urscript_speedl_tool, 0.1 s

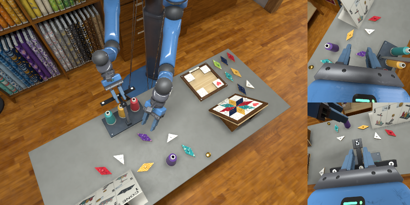R -160 848 474, 38 69 -61, -85 0 -53, 28. L -15 871 340, -30 81 -51, -78 10 62, 46. Base. Camera 2005, 1 88 47, 100 -1 0

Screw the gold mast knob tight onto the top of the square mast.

speedl(in_tool([0.052, 0.005, -0.104, 0.00, 0.00, 0.00]), a=5) # right
rq_move(179) # right
speedl(in_tool([-0.079, -0.098, 0.025, 0.14, 0.03, -0.23]), a=5) # left
rq_move(135) # left
set_base([0.000, 0.000, 0.00])
